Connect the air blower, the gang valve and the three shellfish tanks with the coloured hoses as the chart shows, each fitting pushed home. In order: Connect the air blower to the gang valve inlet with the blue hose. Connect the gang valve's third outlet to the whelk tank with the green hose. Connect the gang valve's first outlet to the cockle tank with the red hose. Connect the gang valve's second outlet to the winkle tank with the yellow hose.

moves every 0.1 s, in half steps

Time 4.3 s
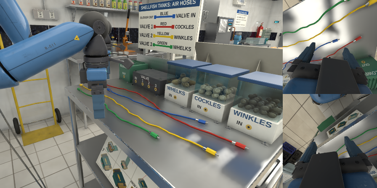C521 R470558369500600500480500598094e406523328 L457557466503600500487501599094e386520434

hold
B502500505
B506499517
B512499534
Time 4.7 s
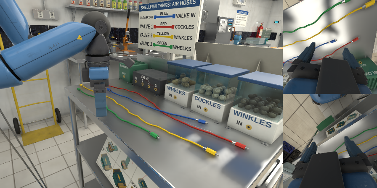C521 R471557373500600501476499597094e408523329 L455557470503600500483501599094e386520435

B518499548
B522498559
B524498565
B525499566
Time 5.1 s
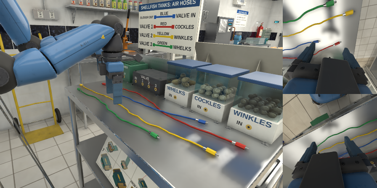C521 R478558397500600501459499591094e422523340 L444558489503600500466501594094e382520441

B523499562
B519498554
B515499542
B509499526
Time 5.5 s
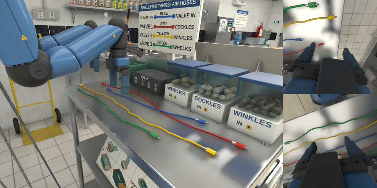C521 R479558417500600500446500584094e433523354 L432558503503600500452501588094e377520447

hold
hold
hold
hold
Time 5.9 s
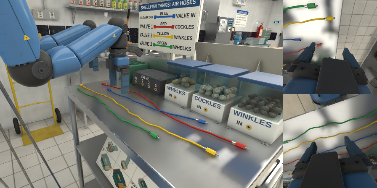C521 R479557417500600501445500584094e434523355 L431557503503600501452501587094e377520447

hold
hold
R508500502506510496460 L502502500500502500460
R514500498512522492460 L504500496502504498460
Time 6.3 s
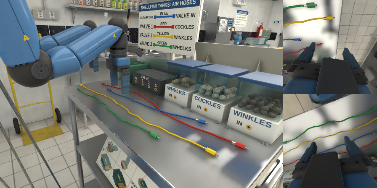C521 R480558418502600504450498587094e433523355 L431558503503600501453501588094e377520447

R520502493508536498460 L504500492502506498460
R528504489504550504500 L504500490502508500500
R536504489502560508460 L508502490502510502460
R538506489502566510461 L512504488500514502466
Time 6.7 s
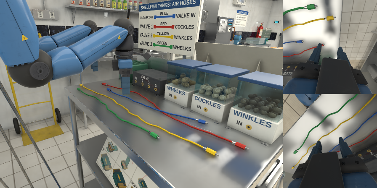C521 R486558415501600506488494599054e435523354 L433558501503600502459499591054e377520446

R538506491502568510500 L515506484500518502500
R540506491504568510500 L517506483500520504500
R538504489504568510500 L517504479500522506500
R538504487504568510500 L519504477500524506500
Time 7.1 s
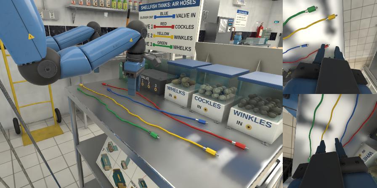C521 R495560413496599509539493592034e439522356 L436559497499600502474498597033e378520445

R538504489506568510500 L521504475500526506500
R540504491508568508500 L521506475500526508500
R540504491508568506500 L519506477500524508500
R540506491508568508500 L519506477502524508500
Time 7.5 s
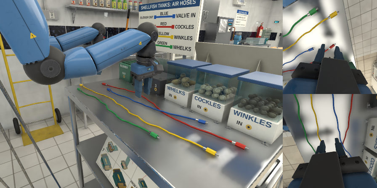C521 R504561411497598517580493559034e443521355 L441561492494600503493497600033e381519444

R542504491510568506500 L519506477502526508500
R542504489510568504500 L519506477502526508500
R540504489508568504500 L519506477502526508500
R542504489508570504500 L521504477502526508500
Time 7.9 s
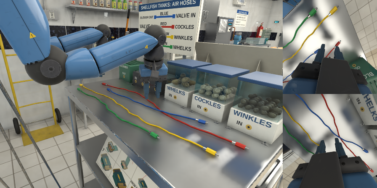C521 R513562409503597524599494510034e445521354 L445562487488599506514496599033e385518443

R544504491510570504500 L521506477502526510500
R544506489510568502500 L519506477502526510500
R544504489510568500500 L519506479502524508500
R544504487508570500500 L521504479504524508500
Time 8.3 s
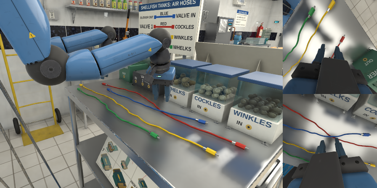C521 R524563407515595526591497458034e446521353 L450564482483598510533496594033e388517441

R545504485508570498500 L521504477504526508500
R545504485508568498500 L519506477504526508500
R545504485506568498500 L519506479504526508500
R545504485506570496500 L521506479504526508500
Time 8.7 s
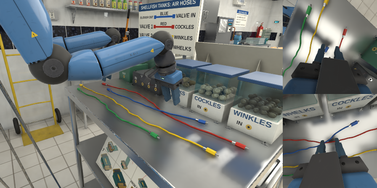C521 R534564404528594520557500418034e447520354 L454565477479596517551496586033e392516439

R543504485504570494500 L523506479504526508500
R543504483504568496500 L521506479504524508500
R543504483502568496500 L519504481504522508500
R543504481500570494500 L517504483504520508500
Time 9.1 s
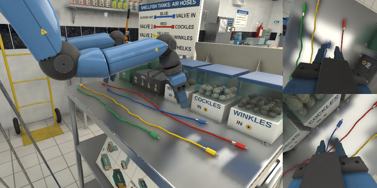C521 R543566400538592504508501400034e451519357 L459566472476594524566497575033e396515437

R541504481500570494500 L515504484504518506500
R539504481500568494500 L512502488504516504500
R535502483498562496500 L508502490502512504500
R531502485498556496500 L506500494500508504500
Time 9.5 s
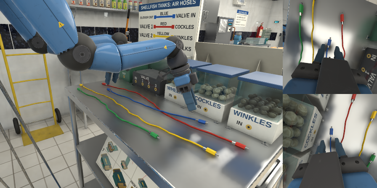C521 R552567396538591484460501408034e460514363 L461567470475593529574499567033e398514435

R522502489498542498500 L504500494500506504500
R512500492498528500500 L502500494500504504500
R506498496498514500500
hold
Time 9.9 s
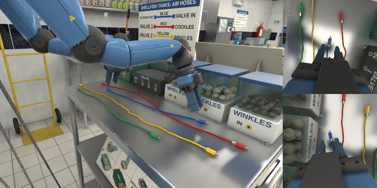C521 R554567395535590476444500417034e466509367 L462567469474592529576500565033e399513434

L500500500
hold
R500502498 L498502502
R504512496502500500500 L496510504500502500500
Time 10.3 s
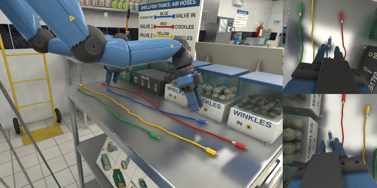C521 R554567395535590476444500417034e466509367 L462568469474592529576500565033e399513435

R506522492 L492522506
R512534488 L488536510
R516544487 L486544514
R514540488 L488540512
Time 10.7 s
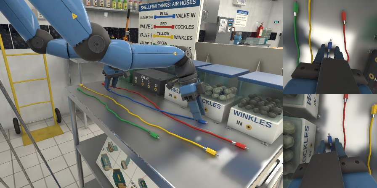C521 R557576392535591476444500417034e468508367 L459576472474592530576500565033e397514435

R510528492 L492528508500502498500
R504512496 L496514504
R500504498
R498500498500502500500
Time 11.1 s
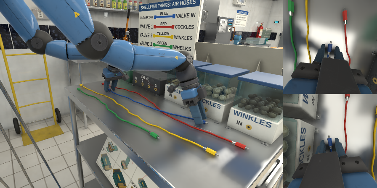C521 R558578391535591476444500417034e470507367 L458578472475592530577500564033e396515435

hold
hold
R500500500500500500466 L500500500500500500466
hold
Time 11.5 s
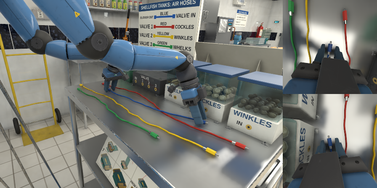C521 R558578391535591476443500418034e470507367 L458578472475592530577500564033e396515435

L500498500
hold
hold
hold
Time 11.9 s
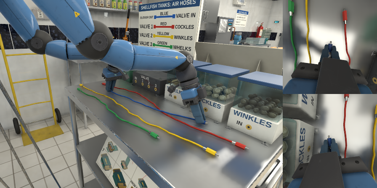C521 R558578391535591476443500418012e470507367 L458578473475592530577500564012e396515435

R500496500 L500498500
R500484502 L502488502
R496468504502498500500 L504476506
R483446519502490498500 L508454514502508500500
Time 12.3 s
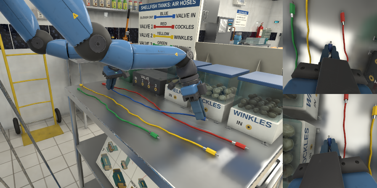C521 R558574392535591477444501417012e469508366 L459575474476592530577500564012e396515436

R467430537504480496500 L513438524502520498500
R444438558508468496500 L513440532502532496500
R425452578510458496500 L511450540504542496500
R419460585510456496500 L511458542504546496500
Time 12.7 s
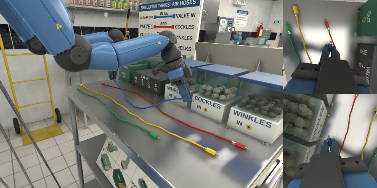C521 R545561406542590493468508406012e457515364 L462562481487592537591496541012e394515436

R421462587512456496500 L513464540502546494500
R421468591512456498500 L511470538500546494500
R421474593512458498500 L511474538500546494500
R421482597512460500500 L507480538502546494500
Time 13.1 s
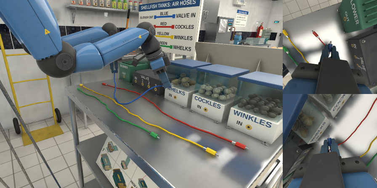C521 R527554426543589515499517401012e447519363 L465556490505592539599492507012e390517438

R421488599510462502500 L505482538500546494500
R423494599510464502500 L503486540500548494500
R427500602510468502500 L501492540500548494500
R427506602510470502500 L497498538498546494500
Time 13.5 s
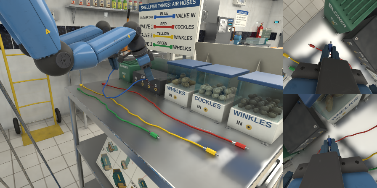C521 R510553448536588531524523406012e443519366 L465553498522591534595488471012e385519440

R429506602508470502500 L495500538498546494500
R429508602508470504500 L493504540498546494500
R427506600508470504500 L491508540496546494500
R427506600510470504500 L491514538496544496500
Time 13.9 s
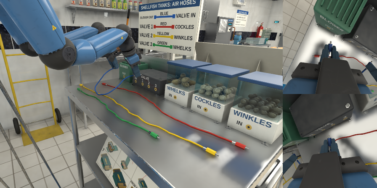C521 R494555470525587543544529415012e442516374 L463555507536591522579483441012e382519445

R429508600510470504500 L493520536498542496500
R441522586506474504500 L497532534498538496500
R458538571504480504500 L499546530498530498500
R480554545504488502500 L503554520498516500500
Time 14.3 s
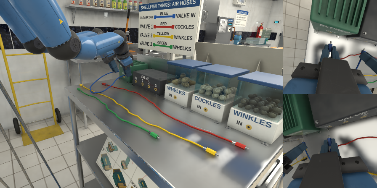C521 R483562488515585550557534425012e442511384 L463564514542590510561480423012e382517451

R501564524 L510556512500506500500
R508556510 L508544504
R510538502 L506528502
R506518498 L502512500
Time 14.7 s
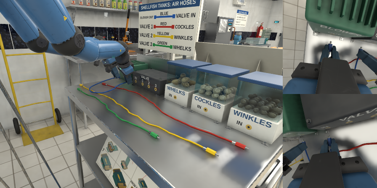C521 R484572490514585551558535426012e444508388 L464572516542590509560480422012e384516453

hold
R500500500
hold
hold
hold
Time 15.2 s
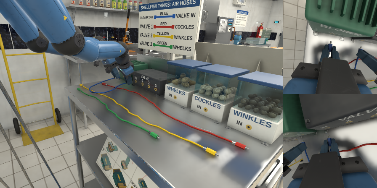C521 R484572490514585551558534426012e444508388 L464572516542590510560480422012e384516453

hold
hold
R506498504 L506500504
R514498508498498502500 L514500508498502500500
R518498513 L518498513
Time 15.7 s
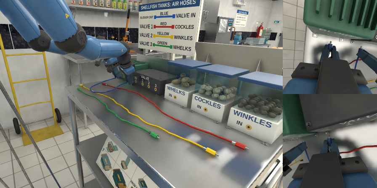C521 R486572491513586550558534426012e445506390 L466572517542590508559480422012e385515455

R518500513500500500500 L518498515
R516500511 L516500513
R514498510 L514498510
R514498512 L514498510
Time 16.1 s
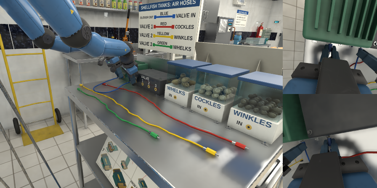C521 R489572494513585550558534426012e448503394 L469572519542590508559479422012e389512458

R518498513 L518498513
R520498515 L521498517
R523498519 L523498519
L521498517
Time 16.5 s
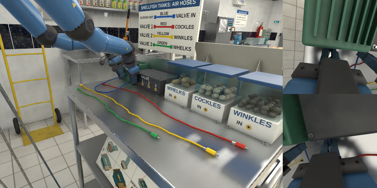C521 R491572495512586549558534426012e451498398 L471572521541591507559480422012e392509461

hold
R510498508 L510498508
R504498504 L504498504
R500498500 L500498500
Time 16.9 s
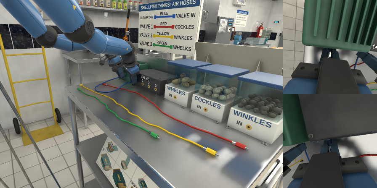C521 R491572495513586550558534426012e450499397 L471572521541591508559480422012e391510460

R496498496 L498498498
L498498498
hold
hold
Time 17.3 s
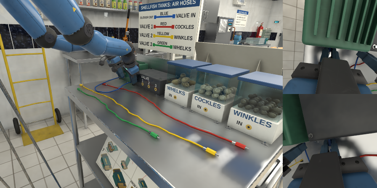C521 R491572495514585550558534426012e450501396 L471572521542590508559480422012e390511459

hold
L498498498
L496496496
hold
hold
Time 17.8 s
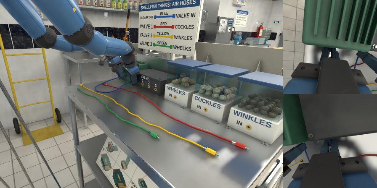C521 R491572495514585550558534426012e449501396 L471572521542590509559480422012e390511459

R496498496500500500521 L494496494500500502521
hold
L494496494500500500500
hold
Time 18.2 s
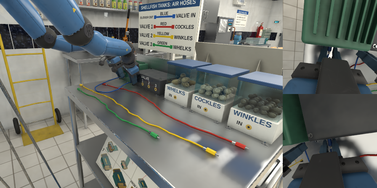C521 R491573495514585550558534426024e449501395 L470572520542590509560480422027e390511459

L496496498
hold
R500496498 L498498500
R496486490 L492488498
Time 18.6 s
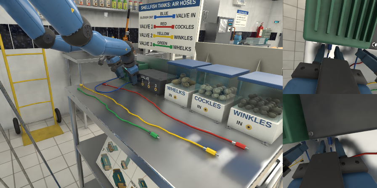C521 R490571494514585550558534426033e449502395 L470571520542590509559480422033e389512458

R491472474500502500500 L478474489500498500500
R486456447498506500500 L461456477500490500500
R487450424496514498500 L449450464502482500500
R499466400496526496500 L445464454502468502500
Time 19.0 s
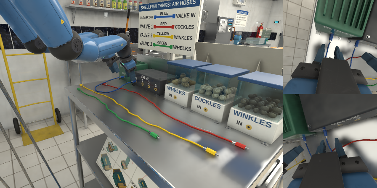C521 R488563481518586548552533421033e444511383 L461563514541590514567481429033e382517452

R516488384492538496500 L448482446502454502500
R526502377490544496500 L454496446502448502500
R532506377488546496500 L460506451502448502500
R532508377488548498500 L460510451502450504500
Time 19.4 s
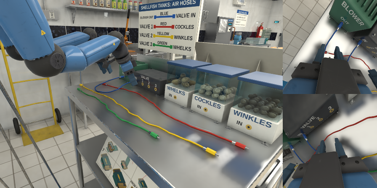C521 R493563455534588533525525407033e437520367 L451562503531591529590483459033e372522438

R528508375488548500500 L458508449502450504500
R526508373488548500500 L458506449502448502500
R526506373488548500500 L458506449502448502500
R526506373488548500500 L456508446502450504500
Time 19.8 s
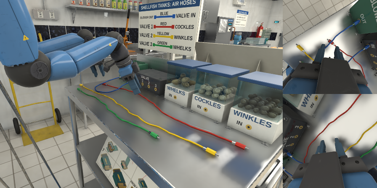C521 R499564427542590512490518402033e432523355 L441563491515590540599485496033e365524430

R526508373488548502500 L456508446500450504500
R524508373488548504500 L458508447500448504500
R524506375488548504500 L458508445500448504500
R522506375488548504500 L456506444500448504500
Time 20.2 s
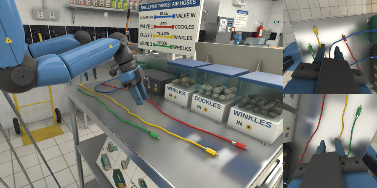C521 R504565400540591490456510411033e429524347 L432565479497590543593487534033e360525426

R520506375488548506500 L456506444500450504500
R520506383490546506500 L460506447498454504500
R518506395492540506500 L466506453498458504500
R511504422494528504500 L477504467498470502500
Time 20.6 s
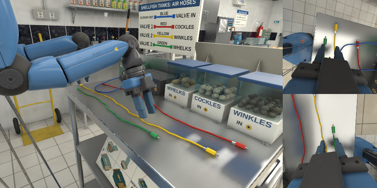C521 R508567376530592474430502428033e427524344 L423566468481590539577489563033e358525425

R508502454496518502500 L487502482498482502500
R505502480496510502500 L492502492
R500500494 L498500498500498500500
L500500500
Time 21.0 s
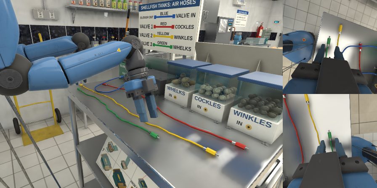C521 R509567372527591470426500433033e428524344 L422567467479590537574490567033e358525425

hold
hold
hold
L502500502
hold
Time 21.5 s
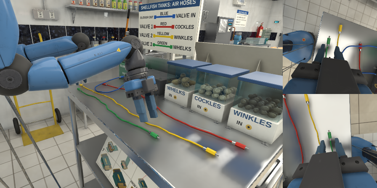C521 R509567372527591470426500433033e428524344 L422567467479590537574490567033e358525425

L502500502
hold
L500500500
hold
R502506496 L496506502498500502500
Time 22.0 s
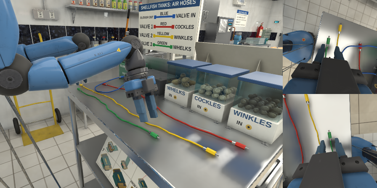C521 R509567372527591470426500433033e428524344 L422567467479590537574490567033e358525425

R506518494 L492516504494500506500
R510532488 L488530508492500508500
R515542484 L486544514492500510500
R515542484 L486542514494500508500
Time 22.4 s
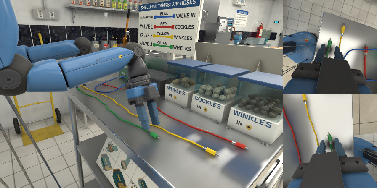C521 R511573369527591470426500433033e428524344 L420573469474591532574498567033e360525426

R510534488 L488532510
R506520494 L492520506
L496508502500500500500
hold
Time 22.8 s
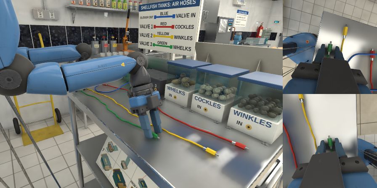C521 R513578368527591470426500433033e428524344 L418578470472591531574500567033e359525426

hold
R498500500500500500466 L500498500500500500466
hold
R500500500
hold
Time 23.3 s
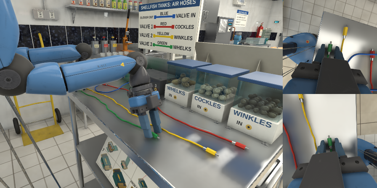C521 R512578368527591470426500433026e428524343 L418578470472591531574500567033e359525426

hold
hold
hold
R502492500 L502492500
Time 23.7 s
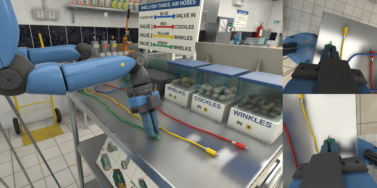C521 R512578368527591470426500433012e428524344 L418578470472591531574500567012e359525426

R504480502 L506478502
R512460512500494498500 L522456509500506500500
R521440527502486498500 L544436513502516498500
R533436545502474498500 L571436516504530496500
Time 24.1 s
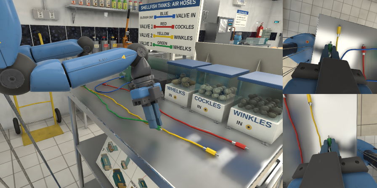C521 R515570371530591472430501429012e430524345 L423569472475591533578499563012e363524427

R540446561504462498500 L595450517504544494500
R544456569504454496500 L608460516504550492500
R544462571506452496500 L610464514502552490500
R540464571508452498500 L610466510502552490500
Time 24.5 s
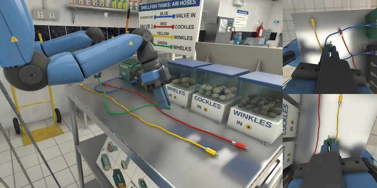C521 R524560385539591486456505410012e437523350 L446559476493591541595493531012e375523430

R534468569508452498500 L606470504502552490500
R528476567506452498500 L602476493500554488500
R522482567506450498500 L601482485498554488500
R516486565508450498500 L599488475498552490500
